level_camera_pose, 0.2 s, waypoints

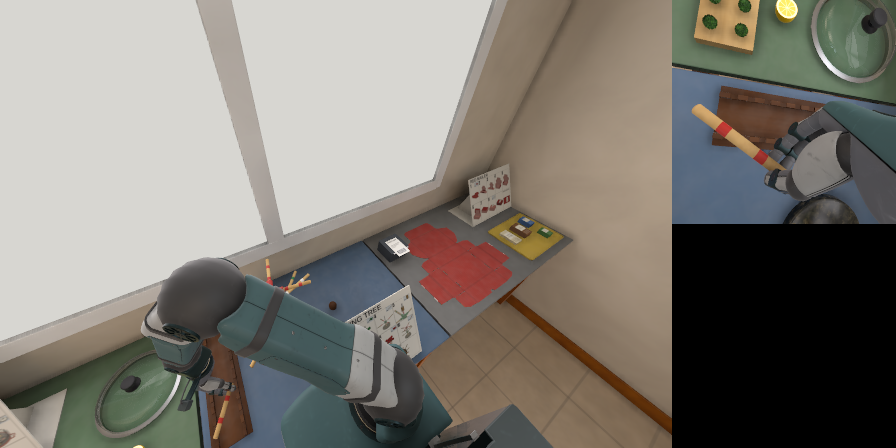R -314 796 164, 62 78 -6, -78 62 7, 7, tips 15 36 124, 24 58 125, 6 58 125. Base. Camera 966, 0 67 74, 100 0 0
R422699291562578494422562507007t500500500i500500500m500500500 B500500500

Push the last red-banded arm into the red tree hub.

R426695293557578474430563534000t501511497i499494498m499496498
